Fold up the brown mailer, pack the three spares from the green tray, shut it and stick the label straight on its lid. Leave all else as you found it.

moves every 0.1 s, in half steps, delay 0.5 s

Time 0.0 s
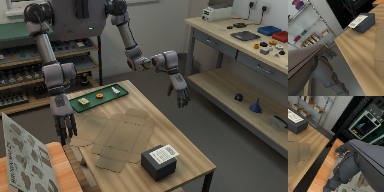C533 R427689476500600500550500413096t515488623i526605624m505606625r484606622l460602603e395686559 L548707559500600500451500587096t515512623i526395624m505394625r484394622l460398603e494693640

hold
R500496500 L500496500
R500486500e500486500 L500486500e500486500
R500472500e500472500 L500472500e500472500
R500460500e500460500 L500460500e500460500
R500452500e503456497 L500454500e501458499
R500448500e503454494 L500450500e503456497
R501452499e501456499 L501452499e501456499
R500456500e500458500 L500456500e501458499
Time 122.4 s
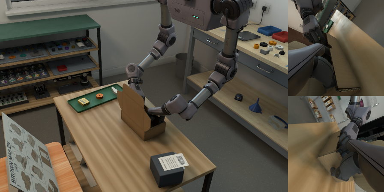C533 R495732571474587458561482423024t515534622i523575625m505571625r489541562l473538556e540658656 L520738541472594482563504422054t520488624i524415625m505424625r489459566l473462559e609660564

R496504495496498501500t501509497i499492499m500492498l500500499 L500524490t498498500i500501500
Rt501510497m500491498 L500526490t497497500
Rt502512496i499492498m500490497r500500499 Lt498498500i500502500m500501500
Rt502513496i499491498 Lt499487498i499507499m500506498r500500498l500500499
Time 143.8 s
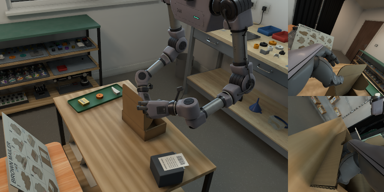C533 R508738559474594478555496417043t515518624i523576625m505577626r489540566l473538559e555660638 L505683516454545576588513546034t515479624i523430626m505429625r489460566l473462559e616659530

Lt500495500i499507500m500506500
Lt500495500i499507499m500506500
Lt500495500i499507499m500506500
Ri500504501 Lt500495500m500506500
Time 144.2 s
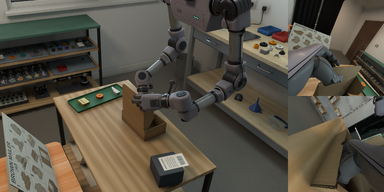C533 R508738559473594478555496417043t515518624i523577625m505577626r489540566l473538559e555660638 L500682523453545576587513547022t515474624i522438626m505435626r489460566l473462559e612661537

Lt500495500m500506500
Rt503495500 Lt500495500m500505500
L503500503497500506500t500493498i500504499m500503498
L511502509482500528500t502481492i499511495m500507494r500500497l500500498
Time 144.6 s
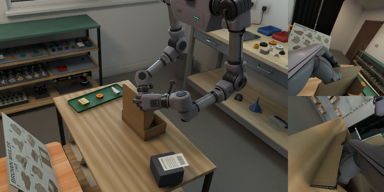C533 R508738559473594478555496417043t515518624i523576625m505577626r489540566l473538559e555660638 L500682523453545576587513547009t515468624i521447625m505443626r489460566l473462559e613661537

L521504516464500553500t504470486i499518492m500512492
Rt503496501i500506501 L526508519456498561500t504469484i498520490m500511493r500500497l500500497
L526510519457498560500i498522490r500500497
L525516521454500557500i498524489m500510495l500500498
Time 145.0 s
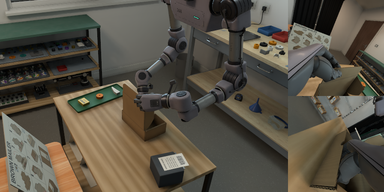C533 R508738559474594477555495417044t515517624i523576625m505577626r489540566l473538559e555660638 L500682523452545575587515547001t515465625i521448626m505449625r489460566l473462559e613661537

L523520519450500552500t501472486i498525488m500509495r500500497l500500498
L522526520445498546500i498528486r500500497l500500498
L521530522439494541500t498474488l500499498
L516536520439488538500t499474486i498525489m500509494r500499497l500499498
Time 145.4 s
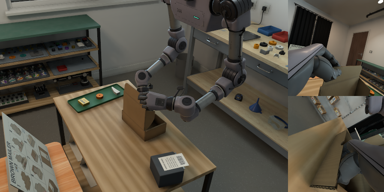C533 R508738559474594477555495417044t515517624i523576625m505577626r489540566l473538559e555660638 L504683526434542562572559536000t517461623i521446626m505453622r489460562l473462556e614660548

L514540517442484538500
L509542516446482539500m500512492l500499498
Ri501506501 L507542513449480540500r500498499
L502540511459484536500
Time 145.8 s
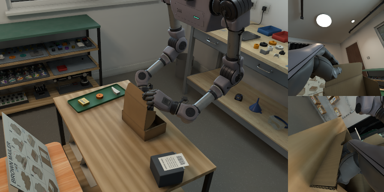C533 R508738559474594477555495417044t515517624i523576625m505577626r489540566l473538559e555659638 L509685529419537545544589508000t520457622i521444627m505453623r489460559l473462554e613660552

Ri501507501 L498536507474494528500
L496530501484498518500t501473486i498523490m500515491l500499499
L494526500490500507500
L496520501494500503500
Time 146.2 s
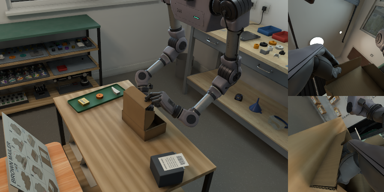C533 R508738559474594477555495417044t515517624i523576625m505577626r489540566l473538559e555660638 L511692530405522520517595475000t519457622i521444627m505450624r488458556l472460552e609660553

Lt502471484i498520491
hold
L498508504500502494500t502470484m500517490
Ri501508501
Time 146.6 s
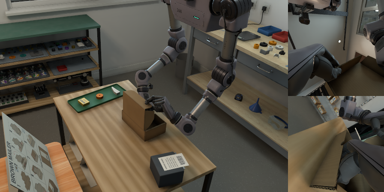C533 R508738559474594477555495417044t515517624i523576625m505577626r489540566l473538559e555660638 L511696530401508514502592462000t519460623i521446627m505449624r488457556l472459551e601662548

hold
Lt502473487i499517493m500515491
L500498506508500485500t501487495i499508497m500507496
L501488507516500471500t500501500i500499500m500500501
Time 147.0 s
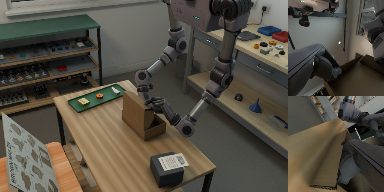C533 R508738559474594477555495417044t515517624i523576625m505577626r489540566l473538559e555660638 L511697530401507514501592461000t518460623i521446626m505449624r488457556l472459550e600662547

L500476506528508460500m500499500
L494464500542518455500m500499500
Rt503495501 L492464494549520456500t500500499i500500499m500499500
L492472491548516460500t500502500i500499500m500498500
L496482487535510473500t500506500i501494499m500493500r500501502l500501501
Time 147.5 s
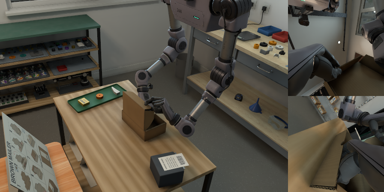C533 R508738559474594477555495417044t515517624i523576625m505577626r489540566l473538559e555660638 L511696530402513515506593464000t518461623i521446627m505449624r488457556l472459550e604661551

L506490480522506485500t498510501i501485500m500490500r500501505l501502505
L529496461510502493500t498512501i501486498m500488501r500503506l501503505
L554498441t498512501i501490499m500488501r500502506l501502505
Ri501507500 L577500439500500500500t498511500i501493499m500488500r500501505l500501504
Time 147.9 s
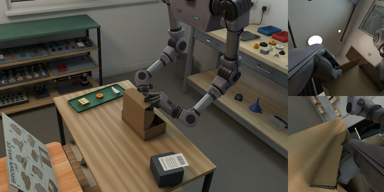C533 R508738559474594477555495417043t515518624i523576626m505577626r489540566l473538559e555660638 L510691531412535533533594490002t518462623i521444626m505447625r488457556l472459550e612660552

Rt503493500 L588500453t499511500i501493500m500489500l500500503
L566502474t499511500i501491500m500489500r500500502l500500502
L531502490
Lt500503500
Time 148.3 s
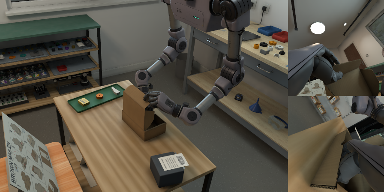C533 R507738559474594477555495417043t515519625i523577626m505577626r489540566l473538559e555660638 L513689525418539542543590502026t517474624i523430625m505435625r489459561l473462555e617659546

Rt503494501 L499500501
R503500500500500500500 Lt500499500
hold
R500502500i500501500
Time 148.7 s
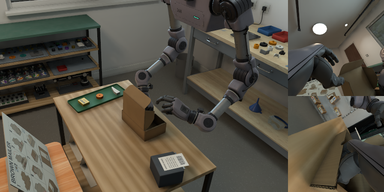C533 R508738559473594478555496417044t515517624i523577625m505577626r489540566l473538559e555660638 L528689516418539542543590501049t515486624i523422625m505422625r489460565l473463559e627656540

Rt500499500i499494500
Rt499500500
R500500500t499501500i500495499
Rt499502500
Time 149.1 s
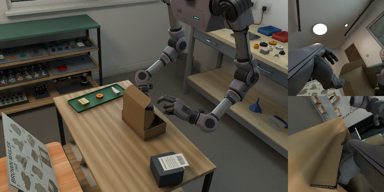C533 R508738559473594478555496417051t517513625i524583626m505577626r489540566l473538559e555660638 L528689516418539542543590501055t515489624i524419625m505419625r489460566l473463559e627656540

Rt499502500i500499500
Rt499503500
Rt499501500i500502501m500501500 Lm500499500
L534486501495498489500t500504500i500496501m500496500
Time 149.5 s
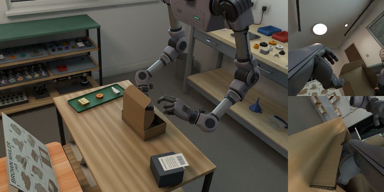C533 R508738559473594478555496417048t517514625i523578626m505577626r489540566l473538559e555660638 L528689516418539542543590501055t515488624i524419625m505419625r489460566l473463559e627656540

Ri500501500 L578464504488494473500t500505500i500495501m500495500
R507478504503498500500 L578466504491494473500
R508446509 L535482502
R495420510 L500496503
R497412506
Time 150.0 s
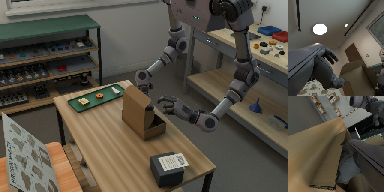C533 R507738559473594478555496417046t515516625i523578626m505577626r489540566l473538559e555660638 L530688516419541541546589500057t515489624i524417625m505417625r489460566l473463559e631655540

R496432528499516501500
R488460566497536506500 L501500499
R473480594496546501500
R460490598493546493500
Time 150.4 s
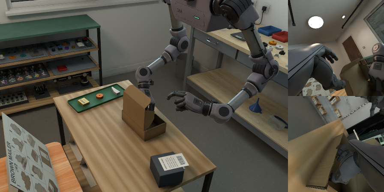C533 R508727560473594479556497417046t515516625i523578626m505578626r489540566l473538559e559658640 L540683517423553537556583498064t515493624i524414626m505414625r489460566l473463559e646646539

R440492582492534477500
R424490566491520462500
R415476553489508453500
R421460547484502451500
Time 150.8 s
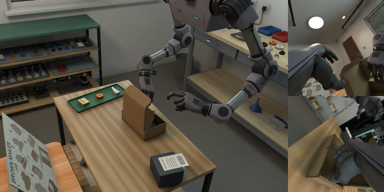C533 R506717569468593482542497409046t515516625i523578626m505578626r489540566l473538559e564655648 L540683516423552537556583498064t515493624i524414626m505414625r489460566l473463559e645646539

R445464535487502466500
R477484513
R500500500
hold
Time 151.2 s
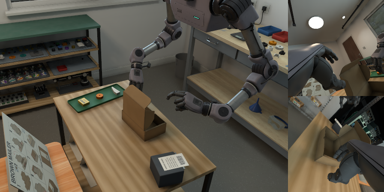C533 R492714587489598481519483403046t515516625i523578626m505578626r489540566l473538559e543652672 L540683516423552537556583498064t515493624i524414626m505414625r489460566l473463559e645646539

hold
hold
hold
R500500497
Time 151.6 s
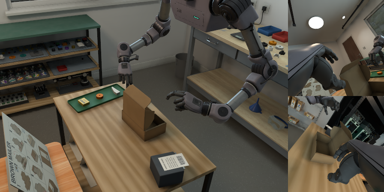C533 R485709591504597475515474404046t515516625i523578626m505578626r489540566l473538559e533650677 L541683516423552537556583498064t515493624i524414626m505414625r489460566l473463559e645646539

hold
R499500499
hold
hold
B500499499
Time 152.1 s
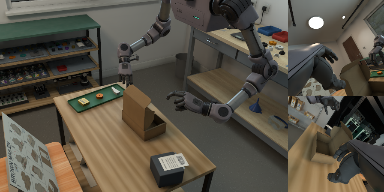C533 R485709591504597475515475404046t515516625i523578626m505578626r489540566l473538559e533650677 L540683516423552537556583498064t515493624i524414626m505414625r489460566l473463559e645646539

B498492492
B496480480
B493468467
B490457456
B487448447
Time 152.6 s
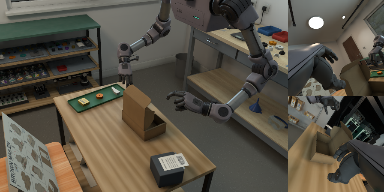C533 R485709590504597475515475404046t515516625i523578626m505578626r489540566l473538559e533651676 L540683516423552537556583498064t515493624i524414626m505414625r489460566l473463559e645646539

B485441440
B484437435
B484437435
B484439436
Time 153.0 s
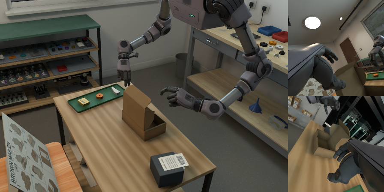C533 R481709610502597475506475403046t515516625i523578626m505578626r489540566l473538559e536650691 L529683531427552544555583493064t515493624i524414626m505414625r489460566l473463559e636646545

B486443441
B487448446
B490456455
B493468467
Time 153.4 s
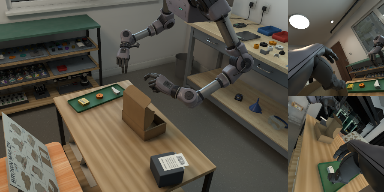C533 R478709647498597475490475404046t515516625i523578626m505578626r489540566l473538559e544650714 L513684562435552555554583484064t515493624i524414626m505414625r489460566l473463559e623646555

B495480479
B498492491
hold
hold
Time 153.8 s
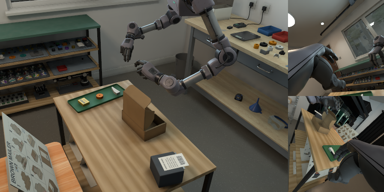C533 R482709690493597476473475407047t515516625i523578626m505578626r489540566l473538559e561650746 L501684599446552566550583475064t515493624i524414626m505413625r489460566l473463559e605646574

hold
hold
hold
hold
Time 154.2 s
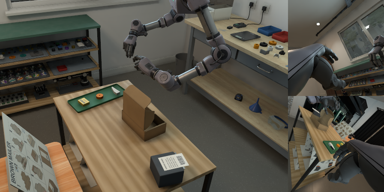C533 R484709697492597476469475408047t515516625i523578626m505578626r489540566l473538559e565650752 L499684606449552568549583473064t515493624i524414626m505413625r489460566l473463559e603646578

hold
L466530505489486500500
L431560510478472501500
L409570517472470494500
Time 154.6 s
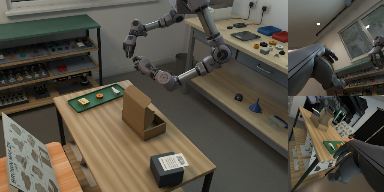C533 R484709697492597476469475408047t515516625i523578626m505578626r489540566l473538559e565651751 L499684606449552568549583473064t515493624i524414626m505413625r489460566l473463559e603646578

L409562519470476483500
L404558519468482472500
L403554521470488466500
L402554520470494460500
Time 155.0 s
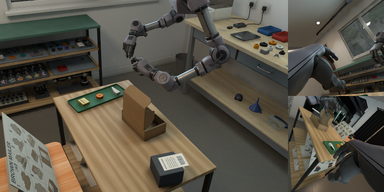C533 R484709697492597476469475408047t515516625i523578626m505578626r489540566l473538559e565650752 L494688606444556562551582472064t515493624i524414626m505413625r489460566l473463559e602648580

L398554517467498455500
L397556510467500455500
L402560501469502455500
L405566494469502455500
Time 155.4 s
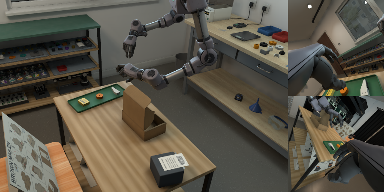C533 R484709697492597476469475408047t515516625i523578626m505578626r489540566l473538559e565650752 L472704610448577537568563464064t515493624i524414626m505413625r489460566l473463559e585658592

L410562490472502460500
L443538493481502474500
L482512498
L505504498
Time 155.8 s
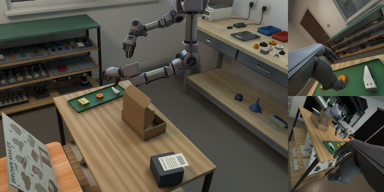C533 R484709697492597476469475408047t515516625i523578626m505578626r489540566l473538559e565650752 L451717612476596516583529453064t515493624i524414626m505413625r489460566l473463559e559662591

hold
L498502499t500497500m500502500
L500520500t500494500i500503499m500505500
L502542501m500505500
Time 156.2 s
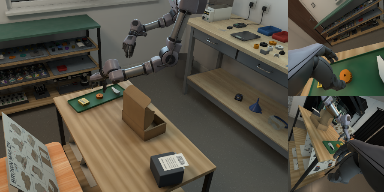C533 R483709697492597476469475408047t515516625i523578626m505578626r489540566l473538559e565650752 L439726611496600503586505449064t515493624i524414626m505413625r489460566l473463559e538660591

L500552500t500495500i500504500m500505500
L500550500t500496500i499505500m500505500
L500530500t500496500i499505500m500505500
Lt500496500i500505500m500505500
